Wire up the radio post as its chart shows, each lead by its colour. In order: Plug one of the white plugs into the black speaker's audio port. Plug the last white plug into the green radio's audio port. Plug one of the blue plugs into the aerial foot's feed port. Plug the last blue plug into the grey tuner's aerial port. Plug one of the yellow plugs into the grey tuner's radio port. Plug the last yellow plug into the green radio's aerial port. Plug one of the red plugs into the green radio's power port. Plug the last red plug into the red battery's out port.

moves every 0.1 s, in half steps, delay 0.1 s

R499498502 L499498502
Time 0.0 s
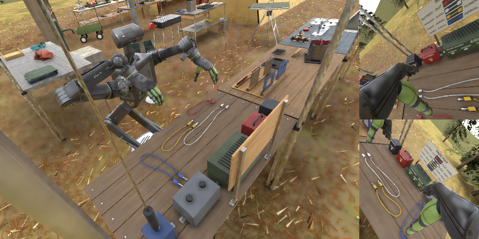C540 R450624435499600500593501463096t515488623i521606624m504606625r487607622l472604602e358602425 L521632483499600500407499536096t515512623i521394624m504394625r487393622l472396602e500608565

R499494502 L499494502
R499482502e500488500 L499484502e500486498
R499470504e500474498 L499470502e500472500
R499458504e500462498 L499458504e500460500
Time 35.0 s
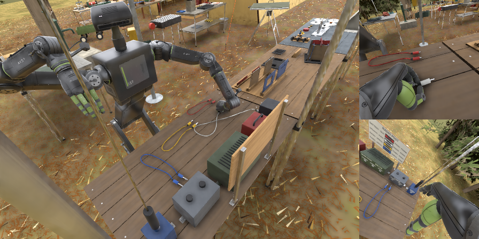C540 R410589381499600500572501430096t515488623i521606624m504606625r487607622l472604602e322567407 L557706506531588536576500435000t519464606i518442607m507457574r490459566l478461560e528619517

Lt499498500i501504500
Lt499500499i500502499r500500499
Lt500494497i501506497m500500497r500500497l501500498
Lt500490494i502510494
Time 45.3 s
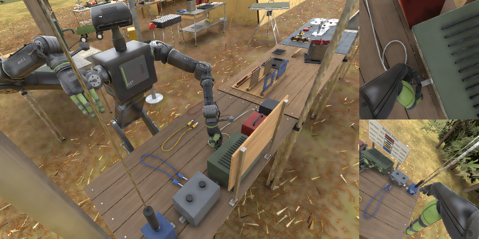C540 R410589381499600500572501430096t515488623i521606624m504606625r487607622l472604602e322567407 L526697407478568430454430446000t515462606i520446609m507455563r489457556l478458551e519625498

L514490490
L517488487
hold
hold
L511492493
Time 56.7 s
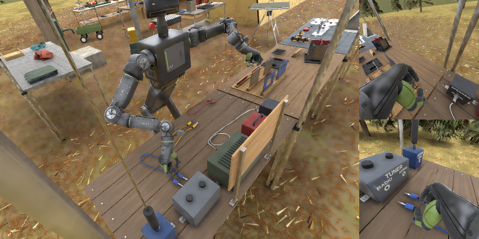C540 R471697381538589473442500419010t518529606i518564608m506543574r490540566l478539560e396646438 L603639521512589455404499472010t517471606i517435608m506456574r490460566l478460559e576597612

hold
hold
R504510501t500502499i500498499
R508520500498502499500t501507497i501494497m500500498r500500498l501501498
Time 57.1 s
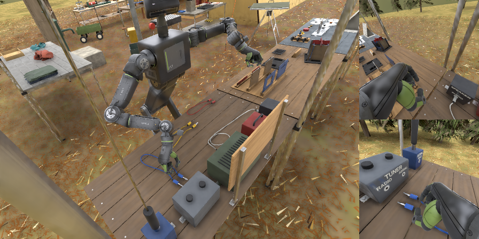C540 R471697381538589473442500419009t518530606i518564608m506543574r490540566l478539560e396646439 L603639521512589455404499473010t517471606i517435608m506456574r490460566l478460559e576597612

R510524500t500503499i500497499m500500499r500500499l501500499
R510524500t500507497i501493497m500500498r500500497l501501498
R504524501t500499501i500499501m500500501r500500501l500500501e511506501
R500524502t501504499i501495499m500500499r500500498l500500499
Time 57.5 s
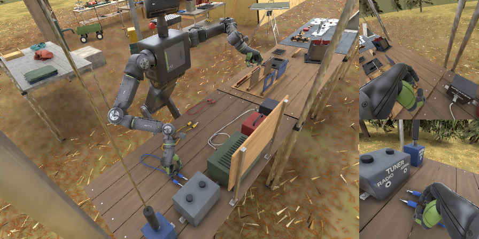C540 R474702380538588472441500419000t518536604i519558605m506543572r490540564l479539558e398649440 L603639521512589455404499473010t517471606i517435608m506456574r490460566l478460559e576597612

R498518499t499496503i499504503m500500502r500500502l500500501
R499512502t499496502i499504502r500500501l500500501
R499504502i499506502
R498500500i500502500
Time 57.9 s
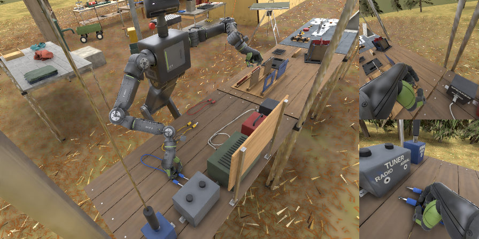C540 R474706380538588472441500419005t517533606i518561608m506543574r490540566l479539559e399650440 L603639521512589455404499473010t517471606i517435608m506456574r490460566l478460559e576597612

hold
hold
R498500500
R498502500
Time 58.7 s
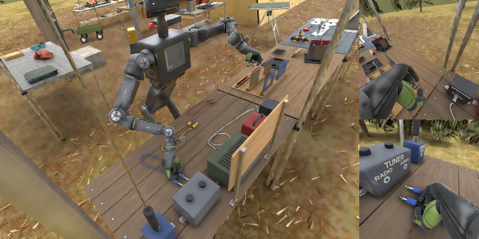C540 R473707380538588472441499419006t517532606i518562608m506543574r490540566l479539559e400651440 L603639521512589455404499472010t517471606i517435608m506456574r490460566l478460559e576597612

R500460502i499500500
R504468501
R507490502
R506512500
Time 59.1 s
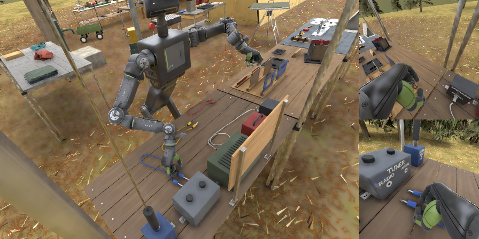C540 R474701381538588472441500419006t517532606i518562608m506543574r490540566l479539559e399649439 L603639521512589455404499472010t517471606i517435608m506456574r490460566l478460559e576597612

R500524500
R498522500
R498512500
hold
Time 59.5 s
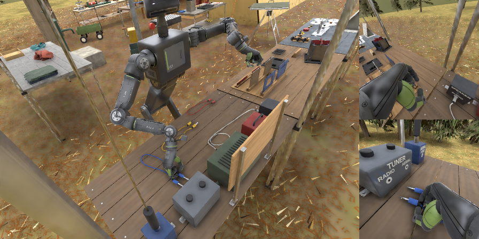C540 R475706380538588472441500419006t517532606i518562608m506543574r490540566l479539559e401651441 L603639521512589455404499473010t517471606i517435608m506456574r490460566l478460559e576597612

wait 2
R499500502
R499502502
R498502500
hold
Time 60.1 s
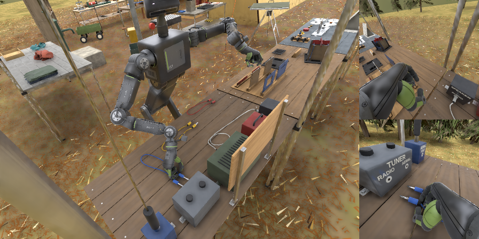C540 R475707381538588472441500419006t517532606i518562608m506543574r490540566l479539559e401652441 L603639521512589455404499472010t517471606i517435608m506456574r490460566l478460559e576597612

hold
Rt500505500i500495500
hold
Ri501495500
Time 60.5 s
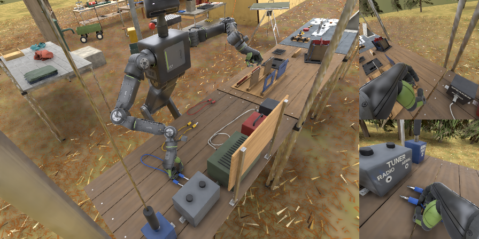C540 R475707380538588472441500419001t518535606i518559608m506543574r490540566l479539559e401652441 L603639521512589455404499473010t517471606i517435608m506456574r490460566l478460559e576597612

Ri501495500
Ri501495500
Rt500499499i500498499
Rt501505497i501493496m500500498r500500498l500500498
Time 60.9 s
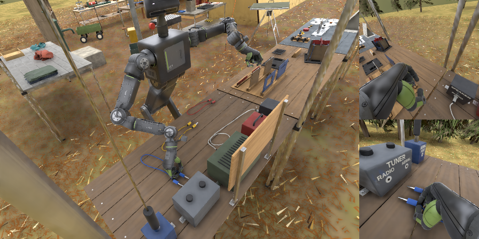C540 R475707380538588472441500419000t517536606i519555608m506543574r490540566l479539559e401652441 L603639521512589455404499473010t517471606i517435608m506456574r490460566l478460559e576597612

Rt501511494i502489493m500500497r500500497l501500497
R500494502t501508497i502492496m500500497r500500497
R499486502t501504498i501496498m500500497r500500497l501501497
R498470500m500500497r500500497
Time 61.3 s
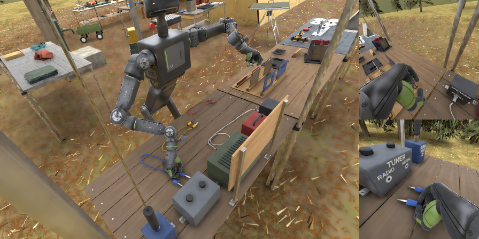C540 R475706381538588472441500419000t517537606i520554607m506543571r490540563l479539557e401652441 L603639521512589455404499473010t517471606i517435608m506456574r490460566l478460559e576597612

R498452500t501505498i500495498m500500497r500500497l500500498e490480486
R498436500m500500497r500500497l500500498e489472480
R499424502
R499430502i500495497m500500497r500501497l500501498
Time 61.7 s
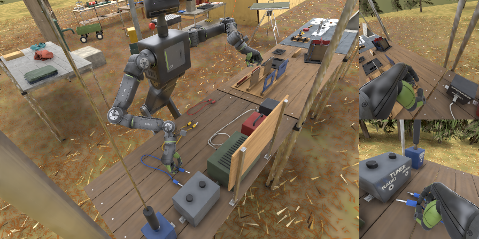C540 R475695381538588472441500419000t517536606i520554608m507543567r490540559l479540554e399648438 L603639521512589455404499473010t517471606i517435608m506456574r490460566l478460559e576597612

R500452502t501507497i500494497m500500497l500501498
R500474500t501506497i500495497
R498488500m500501498r499501499l500501499
hold
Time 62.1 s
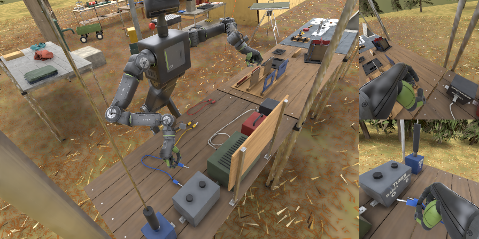C540 R475686380538588472441500419000t517536606i519553608m507544564r490541557l478541551e398644436 L603639521512589455404499472010t517471606i517435608m506456574r490460566l478460559e576597612

Rm500501499r500502499
hold
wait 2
B500494500
B500484500
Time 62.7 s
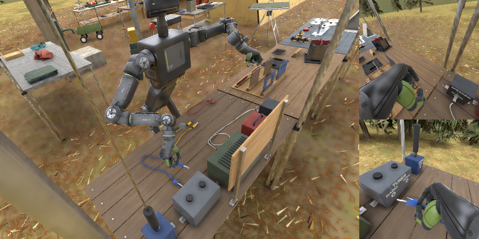C540 R475686381538588472441500419000t517536606i519553608m507545563r490543556l478542551e398644436 L603639521512589455404499473010t517471606i517435608m506456574r490460566l478460559e576597612

B500472500
B500461500
B500453500
B500447500
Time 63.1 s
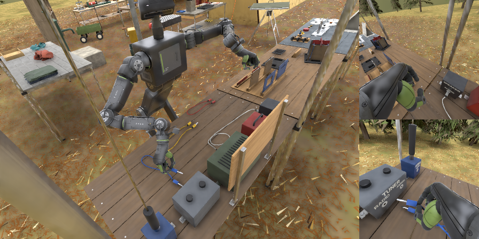C540 R463686369538588472441500419000t517536606i519553608m507545563r490543556l478542551e386644424 L591639509512588455404499473010t517471606i517435608m506456574r490460566l478460559e565597599

B499442500
B499440500
B500441500
B500445500
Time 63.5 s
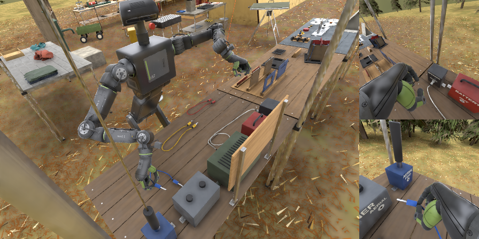C540 R447686352538588472441500419000t517536606i519553608m507545563r490543556l478542551e372644410 L575638493512589455404499473010t517471606i517435608m506456574r490460566l478460559e550597586

B500449500
B500456500
B500464500
B500475500
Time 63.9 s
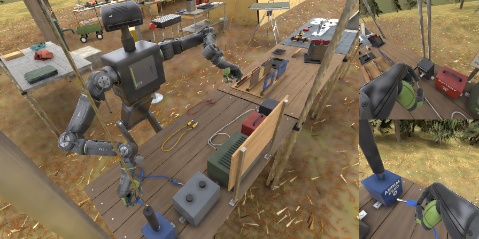C540 R431687335538588472441500419000t517536606i519553608m507545563r490543556l478542551e354644391 L559638475512589455404500473010t517471606i517435608m506456574r490460566l478460559e532597567

B500486500
hold
hold
hold
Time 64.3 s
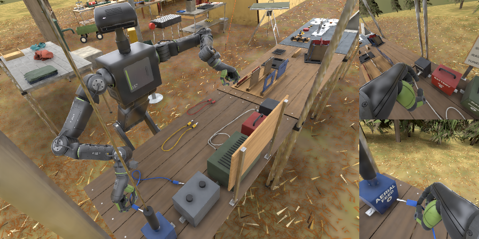C540 R429686334538588472441500419000t517536606i519553608m507545563r490543556l478542551e352644389 L557639474512589455404499472010t517471606i517435608m506456574r490460566l478460559e529597565

hold
hold
R496500499
hold
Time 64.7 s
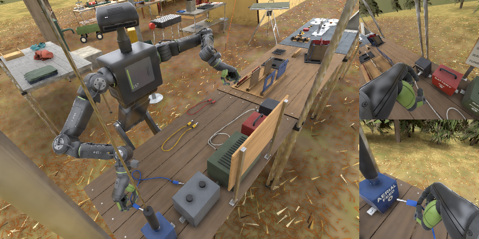C540 R429686333538588472441500419000t517536606i519553608m507545563r490543556l478542551e352644389 L557639474512589455404499472010t517471606i517435608m506456574r490460566l478460559e530597565

hold
hold
R498508507500508500500
R496520509500516502500
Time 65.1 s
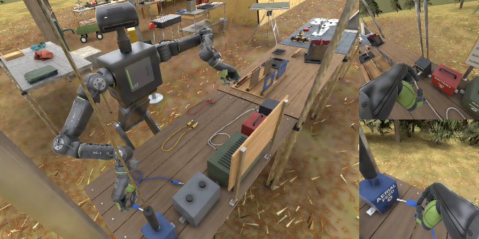C540 R428687334537588471439500421000t517536606i519553608m507545563r490543556l478542551e352645389 L557639474512589455404499472010t517471606i517435608m506456574r490460566l478460559e530597565

R499538511502526501500
R502550510502534501500
R509544504503530503500
R512528497500522502500
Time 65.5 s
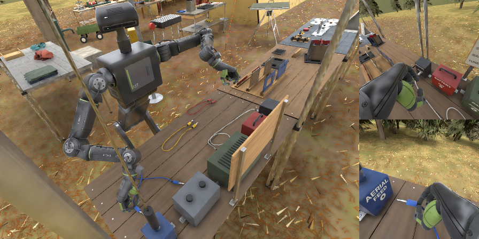C540 R429697335529589466424500435000t517536606i519553608m507545563r490543556l478542551e362654392 L557639474512589455404499472010t517471606i517435608m506456574r490460566l478460559e530597565

R509514494
R506504492500504500500
R504498493
hold
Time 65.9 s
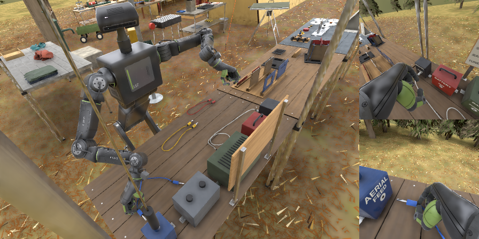C540 R431699333527589464420500440000t517536606i519553608m507545563r490543556l478542551e367656392 L557639474512589455404499473010t517471606i517435608m506456574r490460566l478460559e530597565

hold
R500498500
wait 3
R509494496
R518490489500498500500
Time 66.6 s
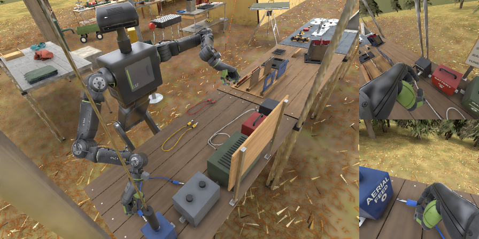C540 R431699333527589464420500439000t517536606i519553608m507545563r490543556l478542551e368656392 L557639474512589455404499472010t517471606i517435608m506456574r490460566l478460559e530597565

R523488486
R521490486
R516494488e518494489
R510496491
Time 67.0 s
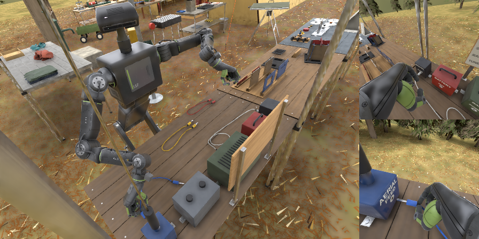C540 R436697330527590465421500439000t517536606i519553608m507545563r490543556l478542551e373655390 L557639474512589455404499472010t517471606i517435608m506456574r490460566l478460559e530597565

R506496492
R505498497
R505498495
R503498495
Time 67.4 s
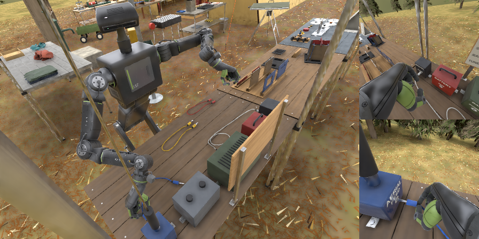C540 R438697328527590465421500439000t517536606i519553608m507545563r490543556l478542551e375655389 L557639474512589455404499473010t517471606i517435608m506456574r490460566l478460559e530597565

R501498498
hold
hold
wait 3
R496498501
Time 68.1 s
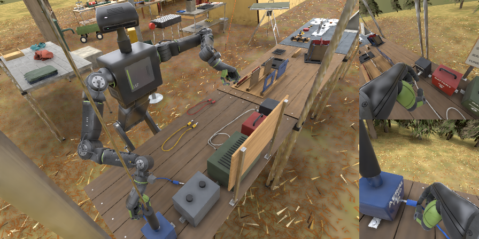C540 R439697328527589465421500439000t517536606i519553608m507545563r490543556l478542551e375655389 L557639474512589455404499473010t517471606i517435608m506456574r490460566l478460559e530597565

hold
hold
hold
R501500498
R505500495
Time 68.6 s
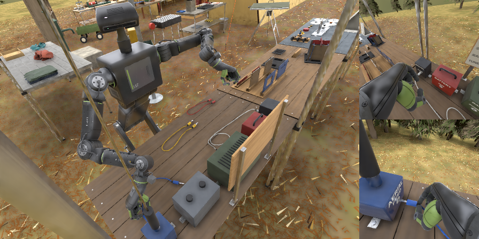C540 R439697327527589465421500439000t517536606i519553608m507545563r490543556l478542551e375655389 L557639474512589455404499472010t517471606i517435608m506456574r490460566l478460559e530597565

R506498492
R506498492
R509498494
R510496491t501507497i501494497
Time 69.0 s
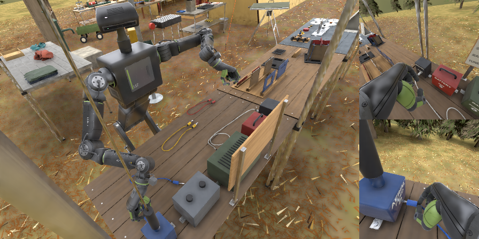C540 R440697326527590465421499439000t517536606i519554608m507545563r490543556l478542551e377655389 L557638474512588455404499473010t517471606i517435608m506456574r490460566l478460559e530597565

R514496488t502508497i502492496
R516496490t502509496i502491495
R512496491t502510495i501490494
R517492487t502511494i500489494
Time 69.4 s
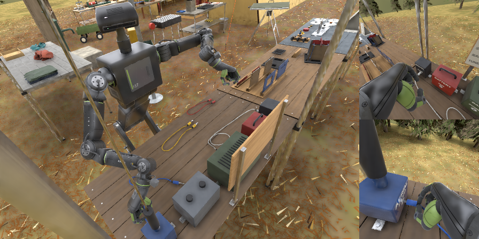C540 R441698325526590465420499439000t518537606i522554608m507545563r490543556l478542551e379655389 L556638474512588455404499473010t517471606i517435608m506456574r490460566l478460559e530597564

R523490486t501512494
R527490483
R523492484500498498500i501489494
R516494488
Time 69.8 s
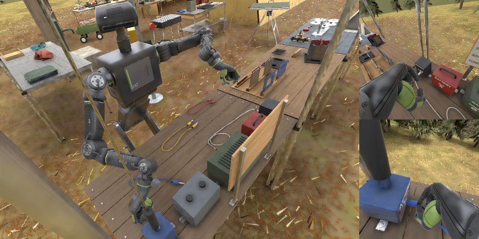C540 R443697323526590465421499439000t516537606i519554608m507545563r490543556l478542551e382655388 L556638474512588455404499472010t517471606i517435608m506456574r490460566l478460559e530597565

hold
hold
R515492492
R517492492
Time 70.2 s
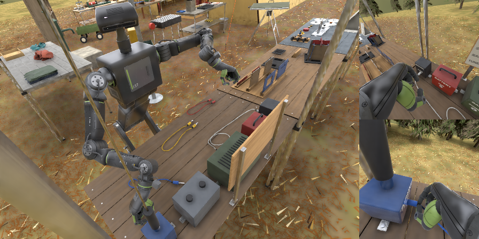C540 R443697323526590465420499439000t516537606i520554608m507545563r490543556l478542551e383655388 L556638474512588455404499473010t517471606i517435608m506456574r490460566l478460559e530597565

hold
hold
R509494496
R504496499
R499498502
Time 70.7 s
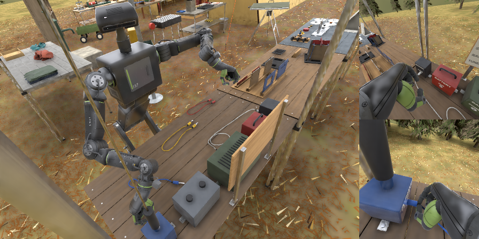C540 R443697323526590465421499439000t516538606i520554608m507545563r490543556l478542551e382655388 L556638474512588455404499473010t517471606i517435608m506456574r490460566l478460559e530597565

R497500503
hold
hold
hold
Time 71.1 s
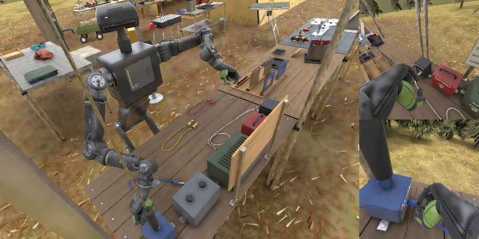C540 R443697323527590465421500439000t517538606i520554608m507545563r490543556l478542551e381655388 L557639474512589455404499472010t517471606i517435608m506456574r490460566l478460559e530597565

Rt502510494i501490494m500500501r499500501
Rt501503498i500498497m500499505r500498503l501499503
R497498503t501495500i499507499m500501507r500498506l501498507
Rt500492502i498511500m500499509l500498505
Rt500491502i498511501m500499507
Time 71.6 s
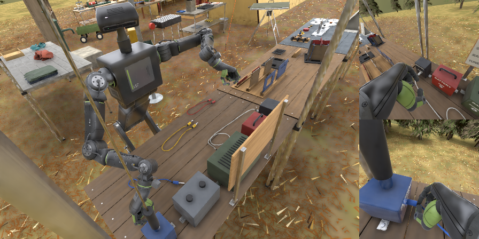C540 R443698323527590465421500439001t518535606i519557607m507545569r490541561l479540556e381655389 L557639474512589455404499472010t517471606i517435608m506456574r490460566l478460559e530597565

Rt500495500i498505501r500500502l500500502
Rt500499499r500500502
Rr500500502
R500498500r500500502l500500501
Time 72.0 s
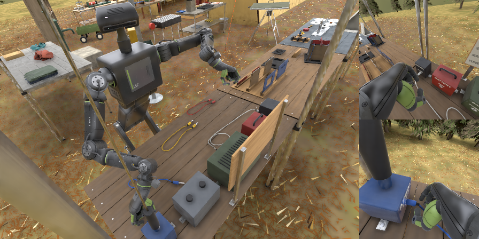C540 R443697323527590465421500439010t518529607i517565608m507543574r490541564l478540558e381655389 L557639474512589455404499472010t517471606i517435608m506456574r490460566l478460559e530597565

Rr500500502
R495492505
R490480509
R482464519500498500500
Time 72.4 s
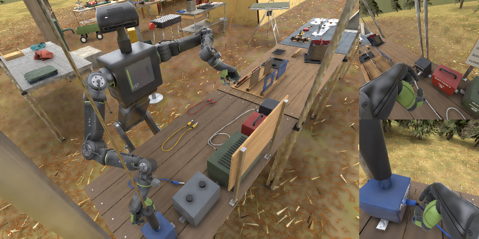C540 R442696324527590465421500439010t518529607i517565608m507543574r490541566l478540559e380655389 L557639474512589455404499472010t517471606i517435608m506456574r490460566l478460559e530597565

R479446532500496500500e465486492
R490448550500490500500e464488495
R511464567500478500500e474496502
R531480577500470498500e483506508
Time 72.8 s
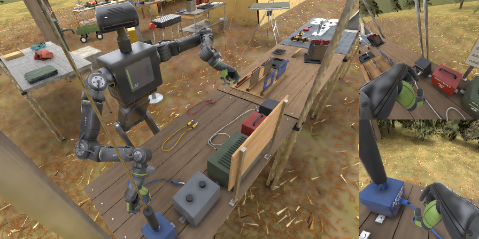C540 R441686335530590467427500432010t518529607i517565608m507543574r490541566l478540559e372653388 L557639474512589455404499473010t517471606i517435608m506456574r490460566l478460559e530597565

R546494579500466498500e494510510
R553502580500464500500e502512510
R552502578500464498500e506510509
R550504578500464498500e507512511
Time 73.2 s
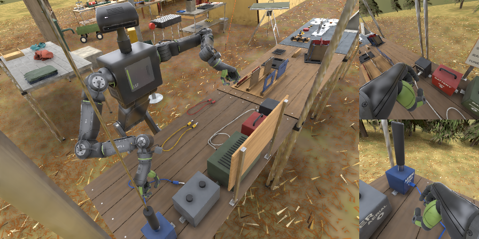C540 R451686350537589475445500417010t518529607i517565608m507543574r490541566l478540559e372655390 L557639474512589455404499472010t517471606i517435608m506456574r490460566l478460559e530597565

R550508578500464498500e511514512
R544522569500466498500e505512511
R534540553500466498500
R521544534500470498500
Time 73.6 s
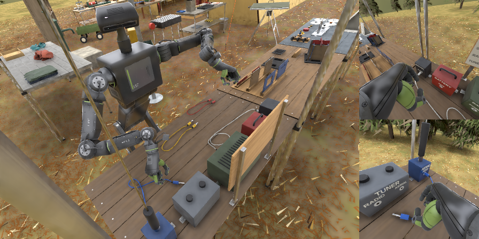C540 R462690366544589485469500405010t518529607i517565608m507543574r490541566l478540559e374658392 L557639474512589455404499472010t517471606i517435608m506456574r490460566l478460559e530597565

R505536513501478498500
R498520500501488498500
R498506499
hold
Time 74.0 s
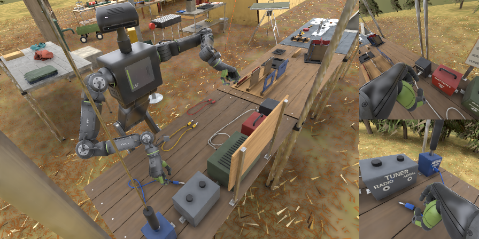C540 R464696369546588492482500402010t518529607i517565608m507543574r490541566l478540559e370658393 L557639474512589455404499473010t517471606i517435608m506456574r490460566l478460559e530597565

R498498500500500500500
R498498500
R500504500t500501499i500498499
R504514501t500505498i501495498m500500498r500500499l501500499
R509522502t500502499i500498499m499500500r500499500l501500500
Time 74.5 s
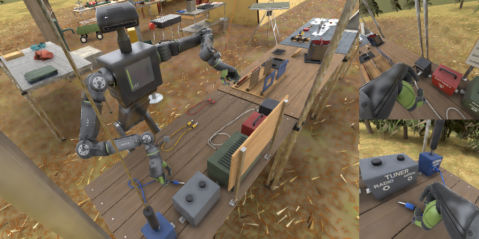C540 R465698370546588492482500402007t518531606i518563607m507543574r490541566l478540559e371658394 L557639474512589455404499472010t517471606i517435608m506456574r490460566l478460559e530597565

R511524501t501506498i501495498m500500498r500500498l501500499
R506526500498500500500t500499500i500499500m500500501r500500501l500500501
R500526502t500503499i501495499m500501499r500500499l500500499
R498522500t499498502i499502502m500501502r500500501l500500501
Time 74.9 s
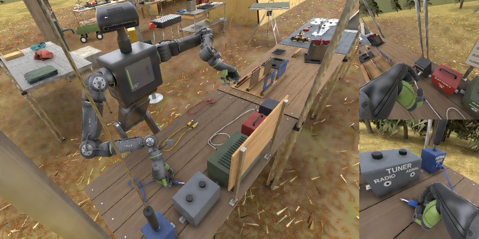C540 R467704370546588491482500402003t518533605i518560606m506543573r490540565l479540559e372661396 L557639474512589455404499472010t517471606i517435608m506456574r490460566l478460559e530597565

R498514499e501498498
R498508500
hold
hold
